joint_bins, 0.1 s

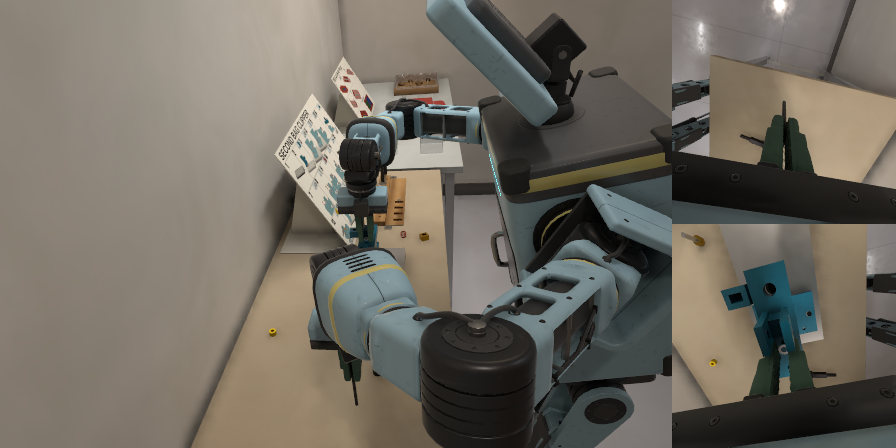R joints 96 39 -82 119 -92 96 -11, 384 -145 220, 0 0 -100, -100 0 0, 12. L joints 130 58 -121 125 -82 76 -28, 367 271 220, 0 0 -100, 100 0 0, 5. Torso joints 499. Base. Camera 243 826 851, 18 -84 -52, -98 -15 -11

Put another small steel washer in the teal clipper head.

127 128 128 128 127 127 128 21 128 128 128 128 128 128 128 1 128 128 128 128
